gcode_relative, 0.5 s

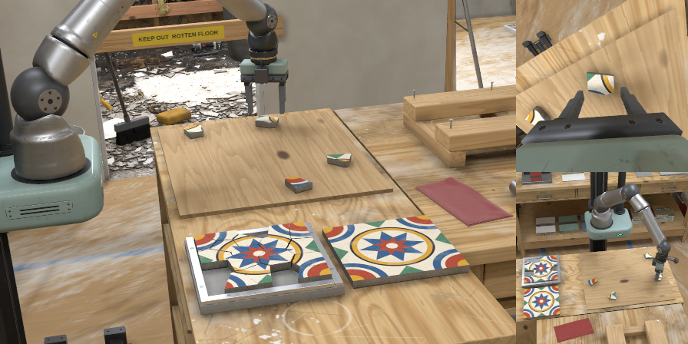R 552 275 57, 0 0 -100, 93 -36 0, 69. Base. Camera 200 -1729 723, 15 91 -38, 98 -18 -5

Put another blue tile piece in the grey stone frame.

G91 G1 X-1.1 Y0.7 Z-13.4
